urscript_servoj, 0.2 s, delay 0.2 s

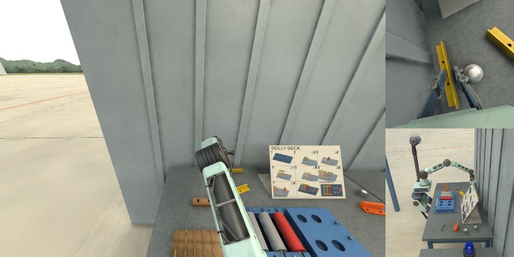R joints -15 65 -31 58 0 52 96, 728 -122 24, 16 -46 -87, -98 1 -18, 26. Torso joints 301. Base. Camera 12 135 664, 91 0 -41, 0 -100 0
servoj([-0.2628, 1.1362, -0.5455, 1.0090, -0.0014, 0.9093, 1.6782])
rq_move(208)
set_torso([0.301])
set_base([0.000, 0.000, 0.0000])

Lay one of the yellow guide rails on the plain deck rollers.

rq_move(255)
